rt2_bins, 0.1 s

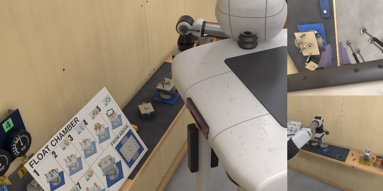R 648 15 136, -1 0 -100, -55 -84 0, 18. Base. Camera -643 448 1004, 80 -14 -58, -25 -96 -10

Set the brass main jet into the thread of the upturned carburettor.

0 142 121 116 128 128 120 214 128 128 128
